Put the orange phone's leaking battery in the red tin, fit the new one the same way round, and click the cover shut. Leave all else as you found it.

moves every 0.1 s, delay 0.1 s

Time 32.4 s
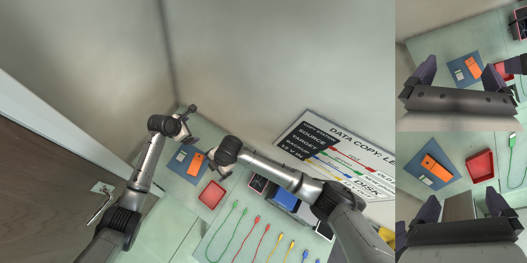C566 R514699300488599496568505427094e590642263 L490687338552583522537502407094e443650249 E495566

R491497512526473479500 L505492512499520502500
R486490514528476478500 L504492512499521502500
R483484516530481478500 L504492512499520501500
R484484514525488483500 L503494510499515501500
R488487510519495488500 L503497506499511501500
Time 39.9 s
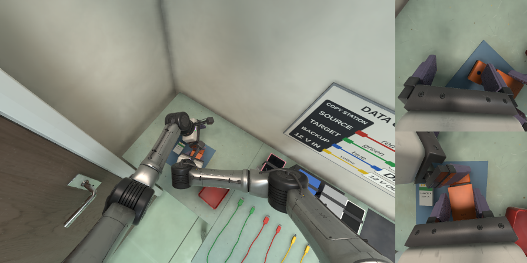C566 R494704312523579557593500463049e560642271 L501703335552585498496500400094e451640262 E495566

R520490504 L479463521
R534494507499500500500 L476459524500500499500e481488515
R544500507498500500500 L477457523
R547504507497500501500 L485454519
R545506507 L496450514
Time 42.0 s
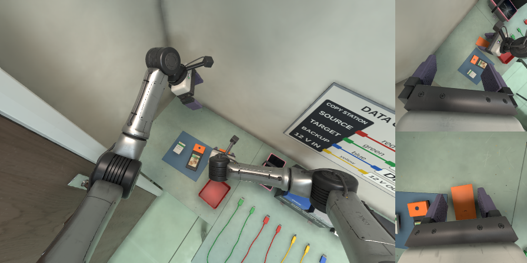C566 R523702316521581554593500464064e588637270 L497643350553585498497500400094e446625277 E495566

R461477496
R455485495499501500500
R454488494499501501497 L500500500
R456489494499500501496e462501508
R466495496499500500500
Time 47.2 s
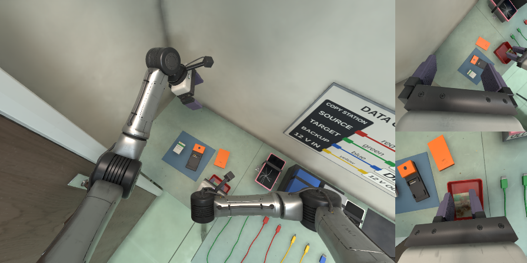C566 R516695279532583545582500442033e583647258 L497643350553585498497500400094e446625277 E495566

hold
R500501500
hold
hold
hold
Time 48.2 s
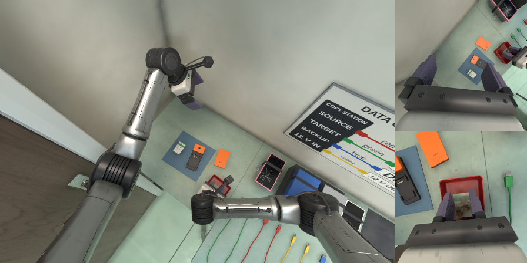C566 R516705279533583545581500441033e581649255 L497643350553585498497500400094e446625277 E495566

R500513500500500500511
R500507501
hold
hold
hold
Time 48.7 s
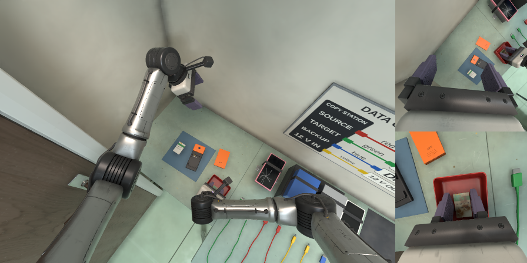C566 R516709280533583545581500441044e580650255 L497643350553585498497500400094e446625277 E495566

hold
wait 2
R500487500
R500474500
R497463505
R492461511500499500503
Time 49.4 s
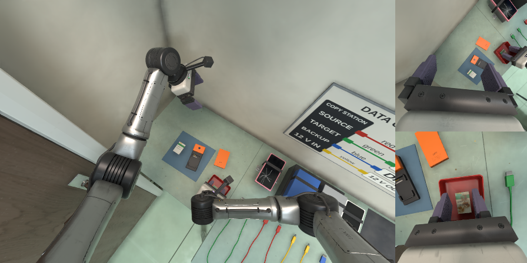C566 R516699280532583545581500441044e582648257 L497643350553585498497500400094e446625277 E495566

R481472523501499500500
R473488534501499499505
R468497539501499499500
R468500540501498499500
R469501539
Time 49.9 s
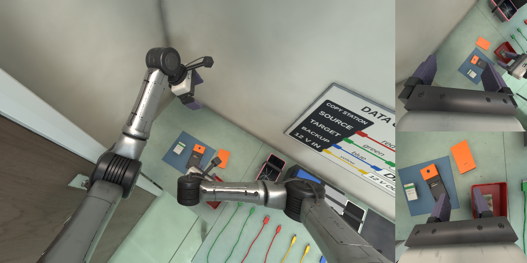C566 R502692297533582547582500443049e568645267 L497643350553585498497500400094e446625277 E495566

R468500539501498500505
R468500539501498500500
R468501540501498500500
R468501539501498500500
R470501537
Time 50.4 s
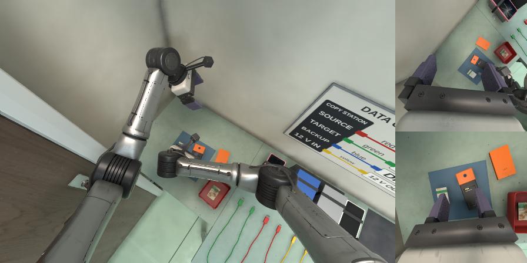C566 R485693318532581549584500446054e547639274 L497643350553585498497500400094e446625277 E495566

R477505528501499500500
R485508519501499500503
R493507509501499500500
hold
R500501500
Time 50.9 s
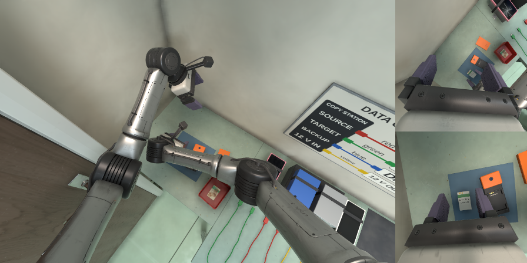C566 R477695327532581550585500447057e536635275 L497643350553585498497500400094e446625277 E495566

hold
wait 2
R501514499500500500494
R501526499
R501528499
R500522500
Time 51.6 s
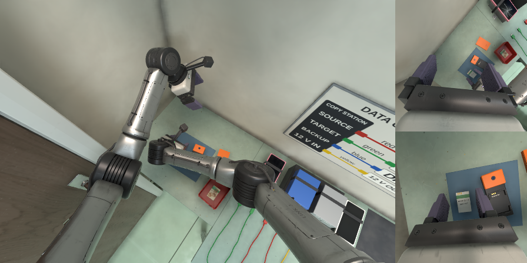C566 R478702327532581550585500447057e532636273 L497643350553585498497500400094e446625277 E495566

R500512500
R500504500
hold
hold
hold
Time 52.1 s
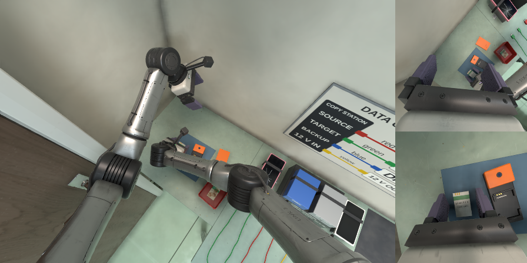C566 R478707327532581550585500447052e531637271 L497643350553585498497500400094e446625277 E495566

R500500500500500500468
hold
hold
hold
hold
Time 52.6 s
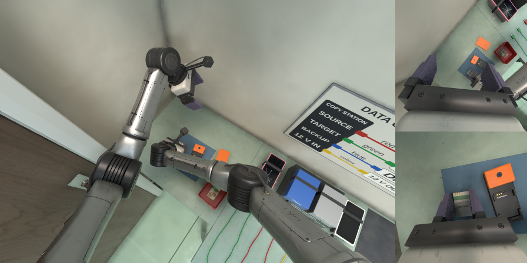C566 R478707327532581550585500447033e531637271 L497643350553585498497500400094e446625277 E495566

hold
R501491499500499500500
R503483497
R514483490500496500500e534504508
R524488480500492500500e549508506
R532496473500490500500
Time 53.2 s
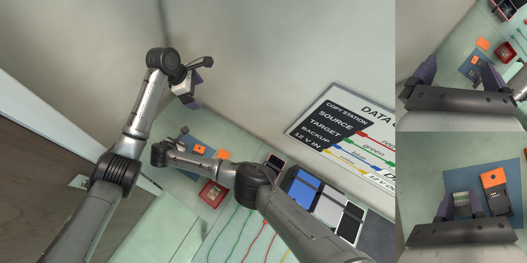C566 R481701324529580552587501451033e545638274 L497643350553585498497500400094e446626277 E495566

R533502471500490500500
R525506478500493499500
R516509486499495499500
R506508494
R502504498
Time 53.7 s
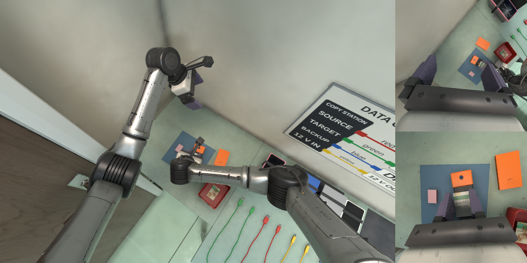C566 R494702313522581555593500464033e561641272 L497643350553585498497500400094e446625277 E495566

hold
hold
hold
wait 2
R499502500498500505500
R499504500497500510500
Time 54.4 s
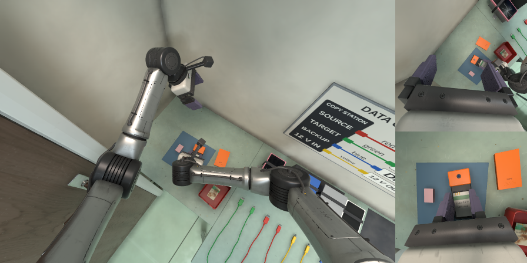C566 R494703313521581555593500464033e562642272 L497643350553585498497500400094e446625277 E495566

R500505500497500509500
R500505500498500505500
R499504500
R500503500
R502501501
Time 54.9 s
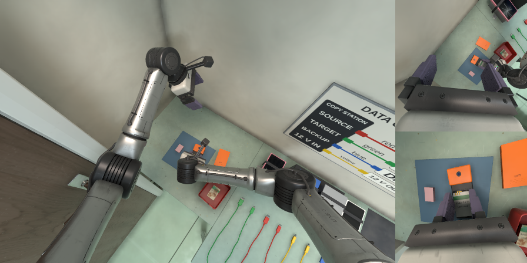C566 R494705313512585551593509463033e564642271 L497643350553585498497500400094e446625277 E495566

R503501502500500499500
R502502501503500494500
R499503500505500489500
R498502499504500492500
R498501499
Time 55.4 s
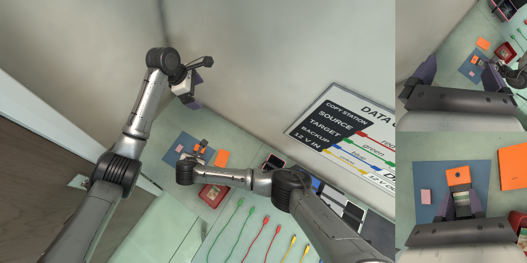C566 R494707313521581555593501464033e560642271 L497643350553585498497500400094e446625277 E495566

hold
hold
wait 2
R500500500
R500500500500500500513
hold
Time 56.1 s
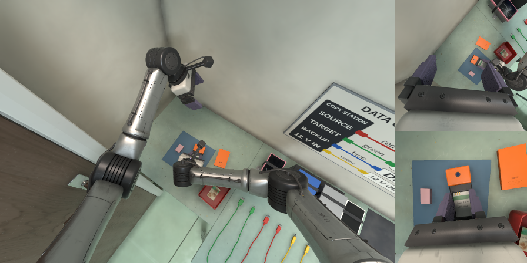C566 R494707313521580556593501464033e560643271 L497643350553585498497500400094e446625277 E495566

hold
hold
hold
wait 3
R501489500
R503478500499500500506
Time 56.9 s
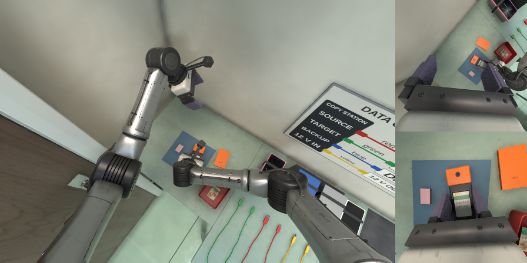C566 R494706313521580556593501464046e561642271 L497643350553585498497500400094e446625277 E495566

R515474502
R529477505500500500514
R540486506499500500500
R545495506499500500516
R546499506499500500500
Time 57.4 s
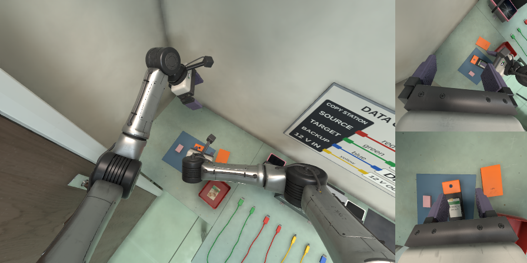C566 R508695315521581554593500464064e578638273 L497643350553585498497500400094e446625277 E495566

R543500505
R533503504
R521507503499500500500
R509506501
R502503500500501500503
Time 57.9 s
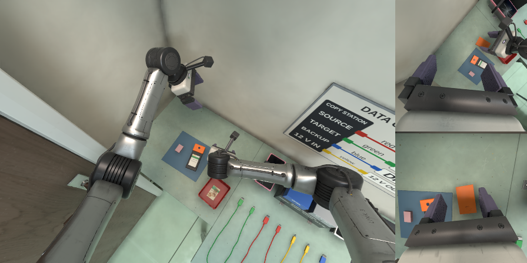C566 R525697317521582553593500464068e591635271 L497643350553585498497500400094e446625277 E495566

R500501500
R500500500500500500500
hold
hold
hold
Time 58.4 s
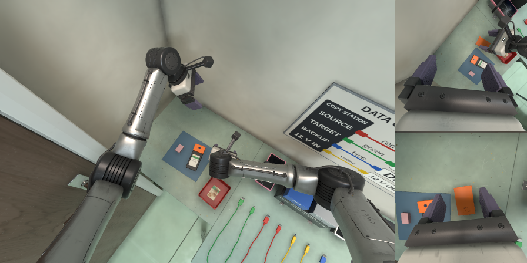C566 R525697317521582553593500463071e591635271 L497643350553585498497500400094e446625277 E495566

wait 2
R500508500500500500495
R500517499500499500493
R500522498
R501523498
R500519499
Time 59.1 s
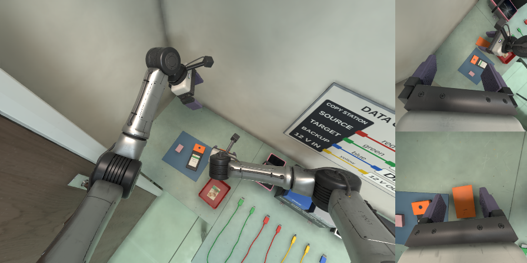C566 R525705317521582553593500464068e588638269 L497643350553585498497500400094e446625277 E495566

R500513499
R500507500
hold
hold
R500499500500500500471
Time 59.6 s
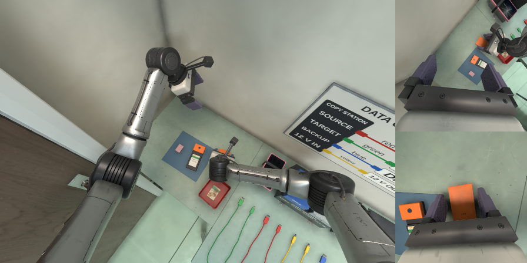C566 R526710317520582553593500464064e587639268 L497643350553585498497500400094e446625277 E495566

hold
R500500500
hold
hold
hold
hold
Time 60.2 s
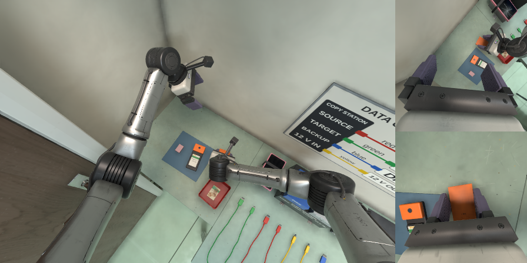C566 R526710317521582553593500464049e587639268 L497643350553585498497500400094e446625277 E495566

hold
R499491500
R496482499
R486477498
R472479497e483498510
R459487495
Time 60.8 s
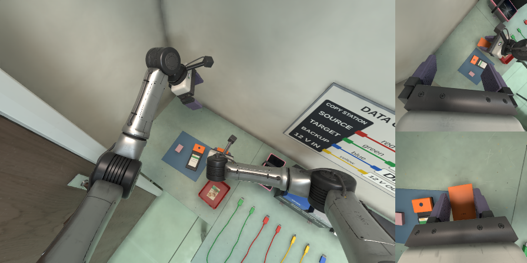C566 R519701315520582553593500464049e585637271 L497643350553585498497500400094e446625277 E495566

R453496493
R453500492500501500500
R455501493
R466505495
R478508497
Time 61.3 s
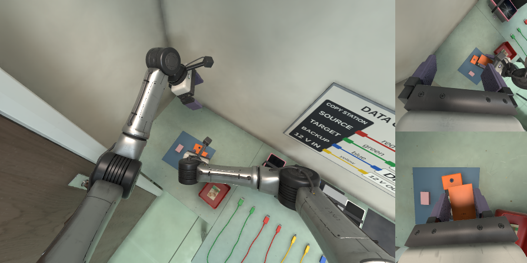C566 R496701312521582553593500463049e564641272 L497643350553585498497500400094e446625277 E495566

R491506498
R497503499
hold
hold
hold
hold
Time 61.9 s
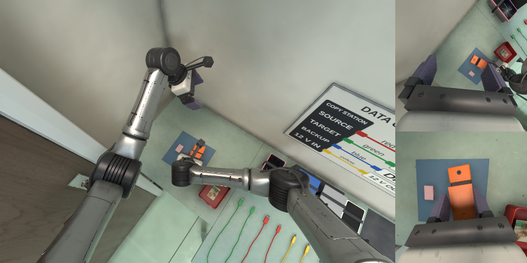C566 R493703311521582553593500463049e561642271 L497643350553585498497500400094e446625277 E495566

hold
R502503503
R503505505
R502506504
R500506502
R500505500
R500504500
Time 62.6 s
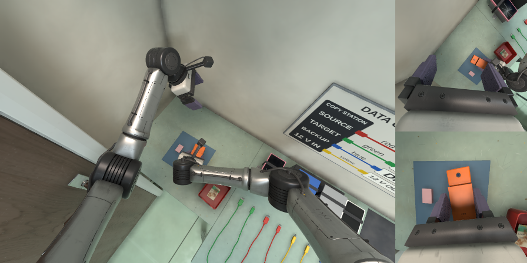C566 R494706313521582553593500463049e560642271 L497643350553585498497500400094e446625277 E495566

R500504500
R500504500
R500506499
R500508498
R500510498
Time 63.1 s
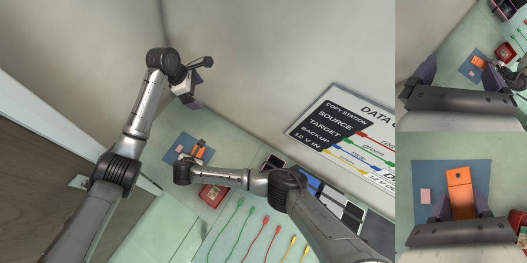C566 R494707313521582553593500463049e560643271 L497643350553585498497500400094e446625277 E495566

R501510498
R501507499
R501504499
R501501500
R500499500
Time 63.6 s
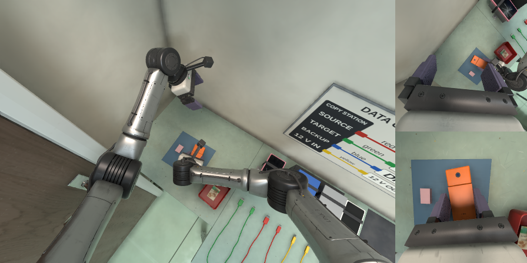C566 R494707313521582553593500463049e560643271 L497643350553585498497500400094e446626277 E495566

R500498501
R500496501
hold
hold
hold
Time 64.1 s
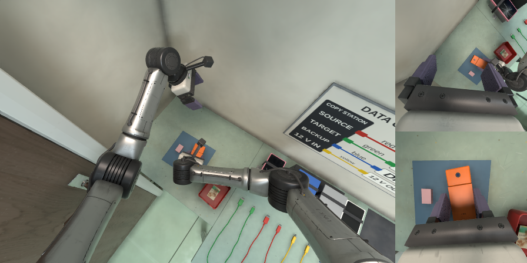C566 R494706313521582553593500463049e560642271 L497643350553585498497500400094e446625277 E495566

R500501499
R500502500
R500502500
R500502500500500500517
hold
hold
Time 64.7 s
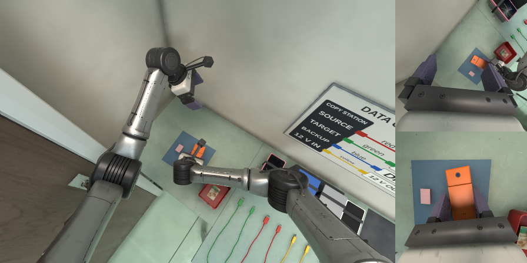C566 R494707313521582553593500463051e560643271 L497643350553585498497500400094e446625277 E495566

hold
hold
hold
R500498500
R499489498
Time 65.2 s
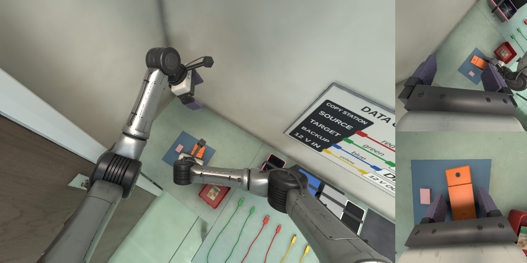C566 R494706313521582553593500463066e560642271 L497643350553585498497500400094e446625277 E495566

R499478495500500500508
R500467490
R503462485500500500521
R505461480
R506465477500500500518
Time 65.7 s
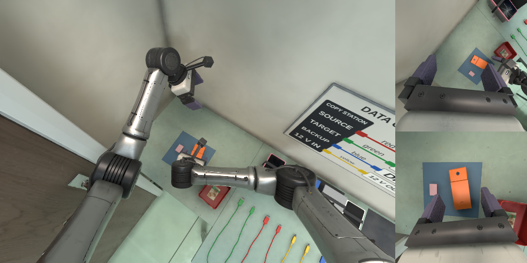C566 R495689306520582553593501464085e566640273 L497643350553585498497500400094e446625277 E495566

R505473480
R504481486
R502490493
R501497498
hold
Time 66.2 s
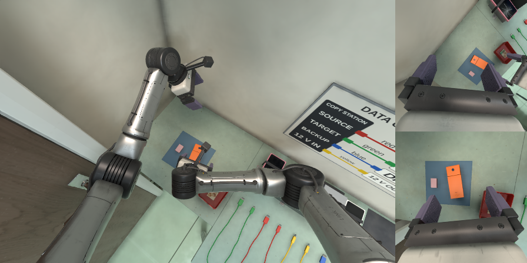C566 R497680300520582553593501464094e569640273 L497643350553585498497500400094e446625277 E495566

hold
hold
hold
hold
hold
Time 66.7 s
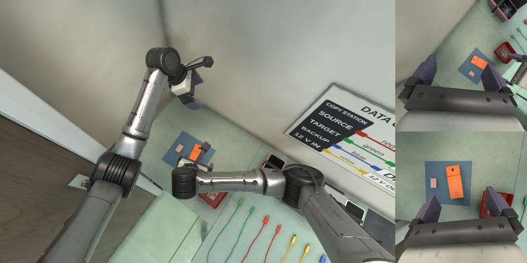C566 R497680300520582553593501464094e569640273 L497643350553585498497500400094e446625277 E495566

hold
hold
hold
hold
hold
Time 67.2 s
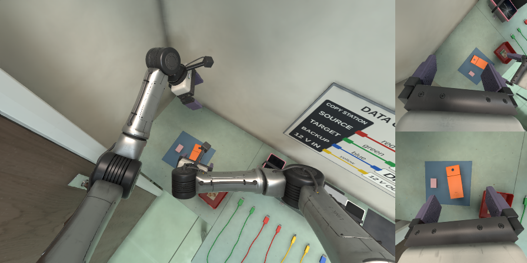C566 R497680300520582553593501464094e569640273 L497643350553585498497500400094e446625277 E495566

done
